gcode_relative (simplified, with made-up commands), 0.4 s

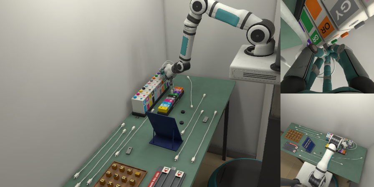R 700 -139 951, 78 -36 -51, 48 -19 86, 3, tips 0 -4 139, 12 -1 146, 10 10 144, -6 9 145, -9 -1 151. Base. Camera -80 1467 1775, 46 -75 -48, -87 -48 -10

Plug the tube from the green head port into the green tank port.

G91 G1 X7.5 Y-2.5 Z10.2 A0.0 B0.6 C0.0 S0.1
M100 (thumb) 0.0 -15.0 8.8
M100 (index) 22.7 -7.3 18.6
M100 (middle) 12.5 16.6 15.8
M100 (ring) -14.0 18.7 17.8
M100 (little) -33.1 -10.2 23.2
